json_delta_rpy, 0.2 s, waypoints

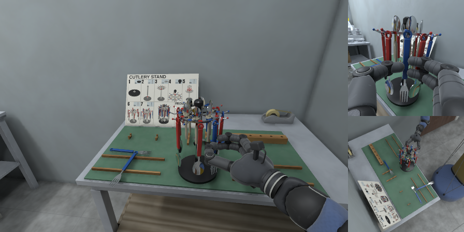R 541 -362 182, 79 62 -2, 62 -79 1, 6, tips 0 -15 159, 15 13 160, -15 13 160. Base. Camera 76 -320 504, 88 16 -44, 15 -99 -5

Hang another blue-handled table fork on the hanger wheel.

{"arm": {"position": {"x": 12.6, "y": -11.2, "z": -0.6}, "rotation": {"roll": 0.1, "pitch": 0.0, "yaw": 11.0}, "grip": 0.00, "thumb": {"thumb_x": 0.0, "thumb_y": 4.2, "thumb_z": -3.0}, "index": {"index_x": 0.0, "index_y": -2.9, "index_z": -1.0}, "middle": {"middle_x": 0.0, "middle_y": -2.9, "middle_z": -0.9}}}
